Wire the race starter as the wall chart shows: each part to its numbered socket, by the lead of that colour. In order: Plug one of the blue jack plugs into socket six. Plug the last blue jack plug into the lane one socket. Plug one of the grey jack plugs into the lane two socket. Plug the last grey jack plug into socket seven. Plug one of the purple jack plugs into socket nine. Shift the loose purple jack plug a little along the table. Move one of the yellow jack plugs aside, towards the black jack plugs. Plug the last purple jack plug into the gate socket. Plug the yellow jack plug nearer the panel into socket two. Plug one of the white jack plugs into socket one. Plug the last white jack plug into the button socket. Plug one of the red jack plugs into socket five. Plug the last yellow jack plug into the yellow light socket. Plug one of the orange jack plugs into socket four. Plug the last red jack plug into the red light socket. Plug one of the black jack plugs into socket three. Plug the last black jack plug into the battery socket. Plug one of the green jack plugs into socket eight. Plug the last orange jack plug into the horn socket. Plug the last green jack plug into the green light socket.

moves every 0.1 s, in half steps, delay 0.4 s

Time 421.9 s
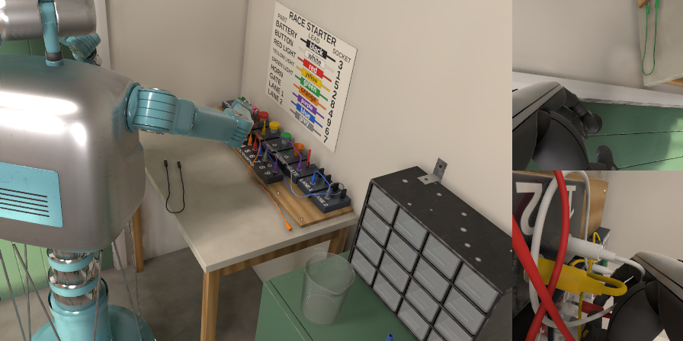C535 R520730668568553551442496581001t517535606i519556608m507545563e500680557 L381674601451586512475499403012t518472607i517434608m507456574e332618598

Rt502510495i502490494
Rt502512494i502489493
R502506499t502515492i503486491
R501510497t502516492i502485490
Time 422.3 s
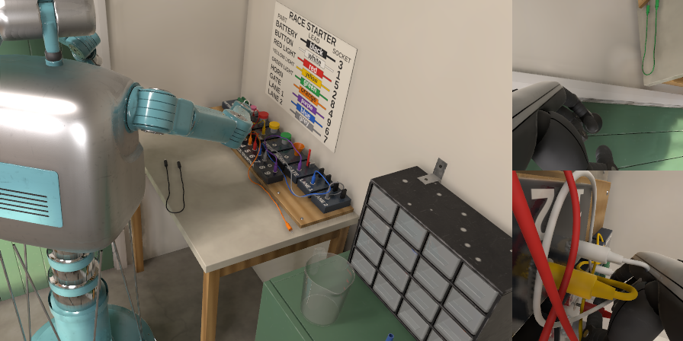C535 R520732668568553551442496582000t517535606i518556608m507545563e499680557 L381674601451586512475499403012t518472607i517434608m507456574e332618598

R502518496t502516491i501484489
R502522496
R503526493
R503528493
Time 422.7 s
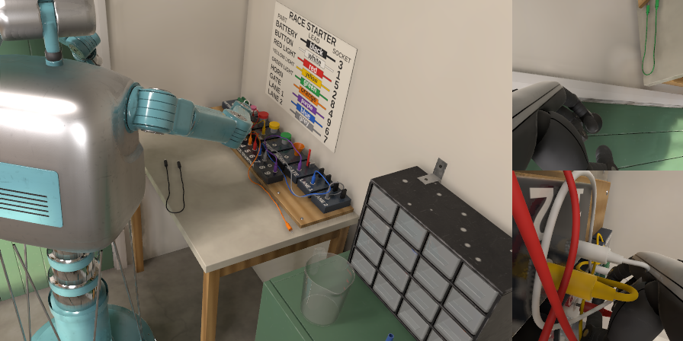C535 R519732668568553551442496582000t517535606i520556609m507545563e499680558 L381674601451586512475499403012t518472607i517434608m507456574e332618598

R503530493
R503532493
R503532493
hold
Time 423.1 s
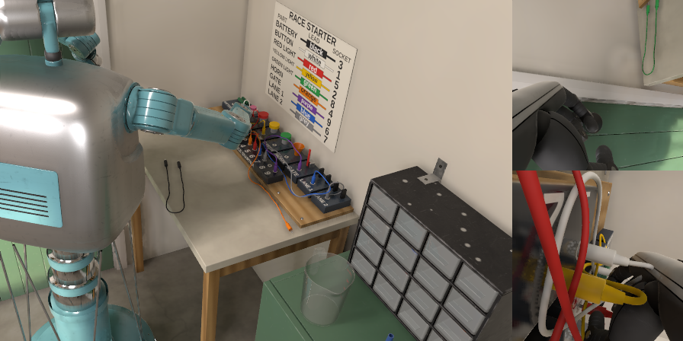C535 R519733668568553551442495581000t515536606i520556609m507545563e498681558 L381674600451586512475499403012t518472607i517434608m507456574e332618598

R504522495
R503508498
R503492501
R503490501
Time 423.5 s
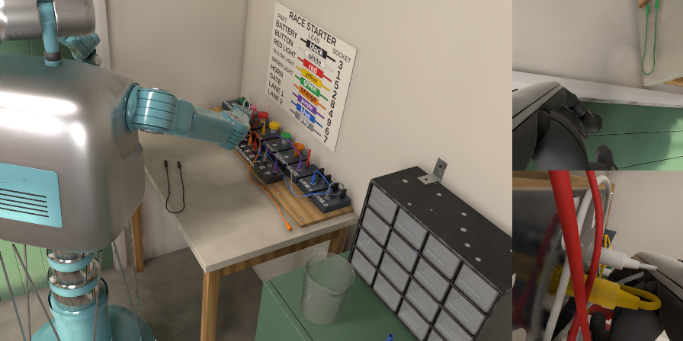C535 R519734668567553551442495582000t513536605i520557609m507545563e497682558 L381674600451586512475499403012t518472607i517434608m507456574e332618598

hold
hold
hold
R499498498500500500500
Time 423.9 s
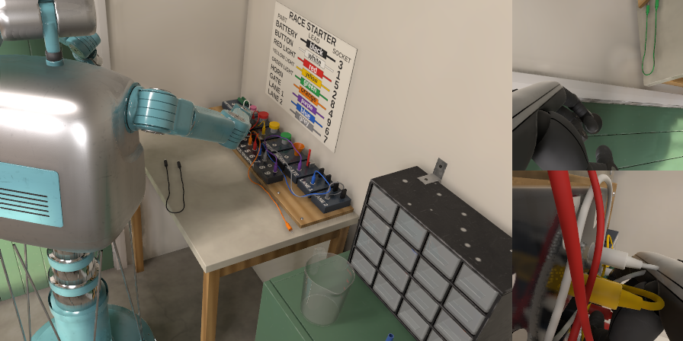C535 R520735668567554550443496582000t516536606i520556609m507545563e497682558 L381674601451586512475499403012t518472607i517434608m507456574e332618598

hold
hold
hold
Rt503515492i502484489
